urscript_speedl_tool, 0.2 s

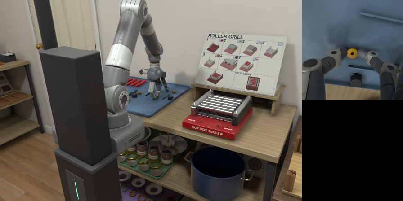R 3 593 1482, 0 100 0, 44 1 90, 20, tips 0 -23 175, 30 109 169, 0 20 177, -30 108 171. Base. Camera 620, -2 39 92, 100 5 0

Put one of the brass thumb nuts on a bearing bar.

speedl(in_tool([-0.004, -0.002, -0.063, 0.02, 0.00, -0.04]), a=5)
rq_move(247)
set_thumb([0.000, 0.000, 0.000])
set_index([0.000, -0.017, 0.009])
set_middle([0.000, 0.000, 0.000])
set_ring([0.000, 0.000, 0.000])
set_base([0.000, 0.000, 0.00])
